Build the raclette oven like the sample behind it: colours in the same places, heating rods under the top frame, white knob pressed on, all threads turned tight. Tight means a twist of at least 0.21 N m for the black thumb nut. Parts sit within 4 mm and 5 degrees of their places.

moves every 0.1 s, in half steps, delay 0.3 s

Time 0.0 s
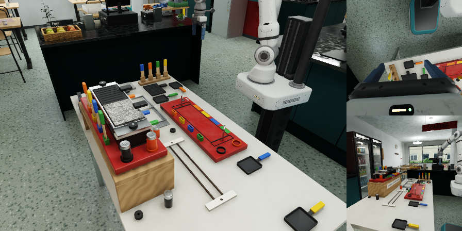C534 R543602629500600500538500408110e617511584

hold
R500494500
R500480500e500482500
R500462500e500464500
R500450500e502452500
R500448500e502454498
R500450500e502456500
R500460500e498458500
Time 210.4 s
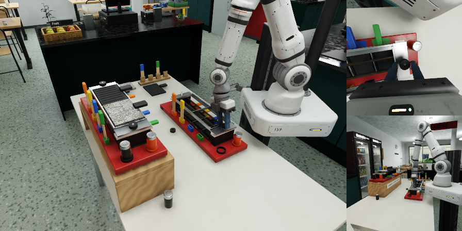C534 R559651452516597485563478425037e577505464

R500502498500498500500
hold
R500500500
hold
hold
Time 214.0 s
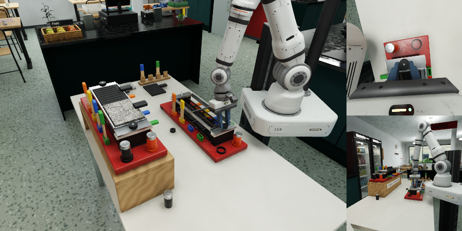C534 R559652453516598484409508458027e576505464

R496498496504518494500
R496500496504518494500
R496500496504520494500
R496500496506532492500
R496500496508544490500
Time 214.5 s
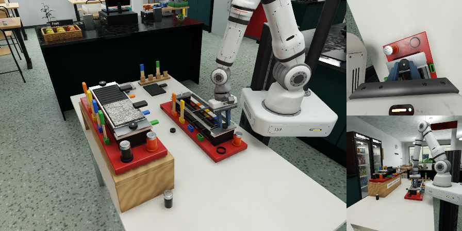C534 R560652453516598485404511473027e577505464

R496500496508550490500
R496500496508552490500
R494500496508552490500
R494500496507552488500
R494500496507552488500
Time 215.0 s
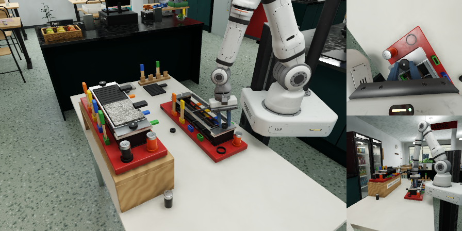C534 R560651453515598485402516506028e577505464

R494500496508552490500
R494500496508552490500
R494500496508554492500
R494500498508554492500
R494502498508552492500
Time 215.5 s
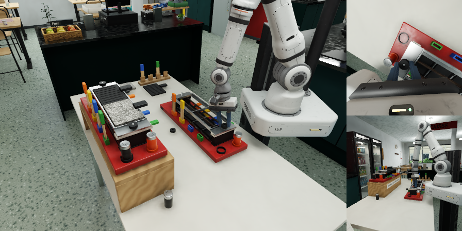C534 R560651453516598485416522550028e577505464

R494502498508552490500
R492502498508552490500
R492502498508552492500
R492502498508552492500
R492502498510552494500
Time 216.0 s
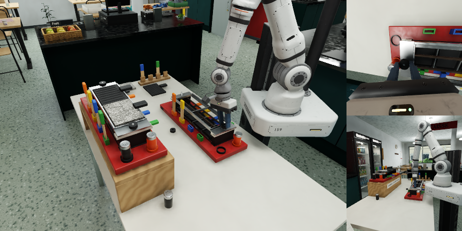C534 R560651453517597485450522584028e577505464

R492502498510552494500
R492502498510552494500
R492502500508550494500
R494502500506532498500
hold
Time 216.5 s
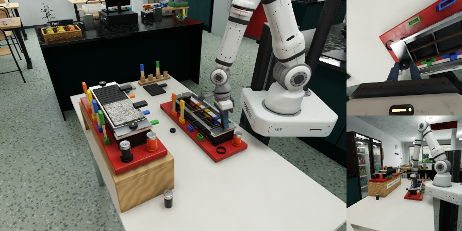C534 R560651452518597485494516598028e576505464

hold
hold
R498500500500500500500
hold
hold
hold
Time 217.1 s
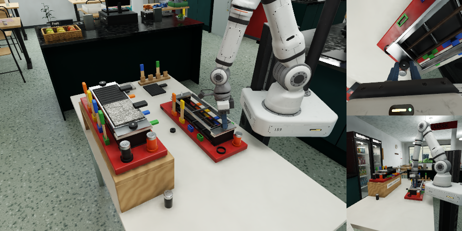C534 R560651452517597485513513598027e577505464

R500500500500500500500
hold
hold
hold
R500500500500500500511
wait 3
R498500500498490502500
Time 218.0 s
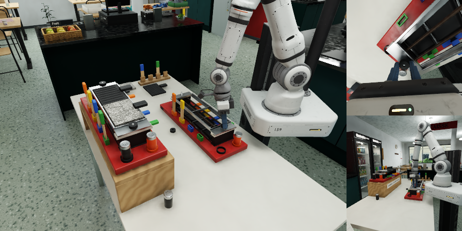C534 R560651452517597485513513598036e577505464

R496500500492454508500
R494502500487416515500
R496502500483396517500
R500500500481394517500
R500500500481394517500
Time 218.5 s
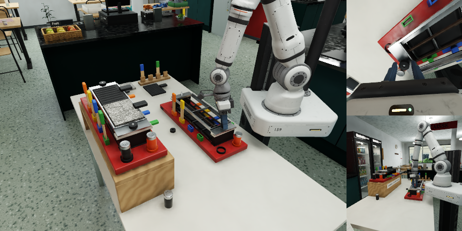C534 R559651452517597485483518597038e576505464

R500500500483394517500
R500500498483394517500
R500500498481394517500
R500500500481394517500
R500500500481394517500
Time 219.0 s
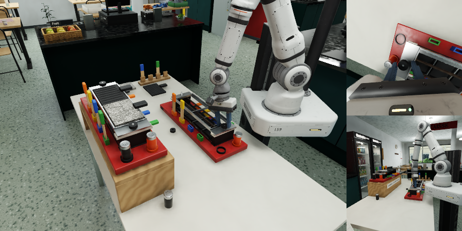C534 R559651452517597485411521539038e576505464

R500500500483394517500
R500500500485404515462
R500500500490442508500
R500500500498486502500
R496500500504522498500
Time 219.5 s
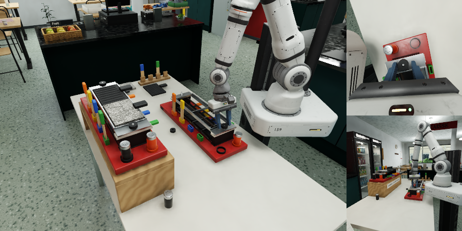C534 R559651452517597485414507450038e576505464

R496500498506542494500
R496500498508550492500
R496500498510548492500
R496500498508538492500
R496500498506526494500
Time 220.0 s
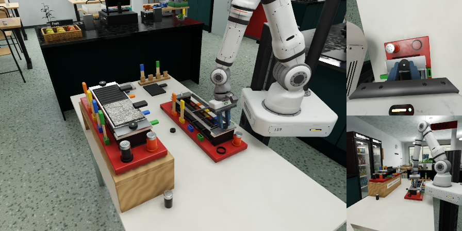C534 R560651452516597484408509462027e576505464

R496500498504520494500
R496500498504518494500
R496500498504518494500
R496500498504522494500
R496500498506534492500
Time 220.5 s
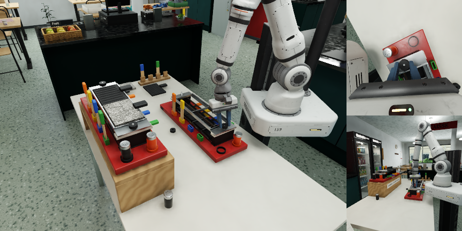C534 R560651453515598485402513484027e577505464

R496500498508544490500
R494500498507550488500
R494500498508550490500
R494500498508552490500
R494502498509552490500
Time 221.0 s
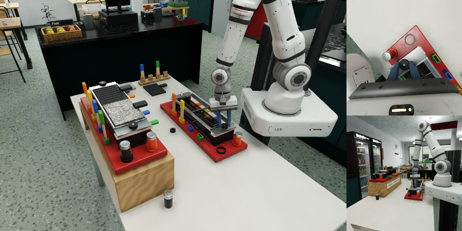C534 R560651452516598485403518513028e577505464

R494502498509552490500
R494502498508550490500
R494502498508550492500
R494502498508552492500
R494502500508552492500
